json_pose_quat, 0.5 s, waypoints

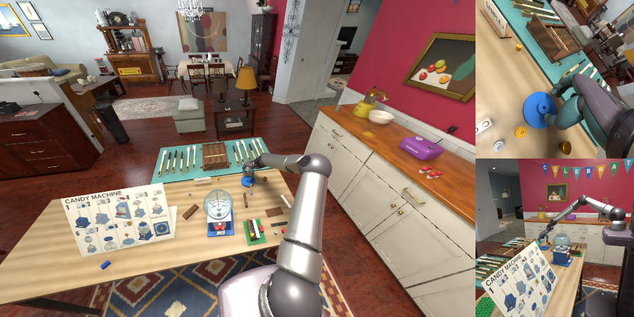R 718 -77 74, 0 0 -100, 91 41 0, 45, tips 15 17 124, 23 77 126, 6 77 125, -10 40 66, -22 39 60. Base. Camera 26 136 853, 73 -15 -66, -20 -98 0
{"arm": {"position": [0.718, -0.077, 0.074], "rotation": [0.001, -0.544, -0.839, 0.000], "gripper": 0.045, "thumb": [0.015, 0.017, 0.124], "index": [0.023, 0.077, 0.126], "middle": [0.006, 0.077, 0.125], "ring": [-0.010, 0.040, 0.066], "little": [-0.022, 0.039, 0.060]}, "base": [0.000, 0.000, 0.000]}

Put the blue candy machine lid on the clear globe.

{"arm": {"position": [0.717, -0.077, 0.029], "gripper": 0.046, "index": [0.024, 0.077, 0.126], "ring": [-0.011, 0.040, 0.066], "little": [-0.021, 0.039, 0.059]}}
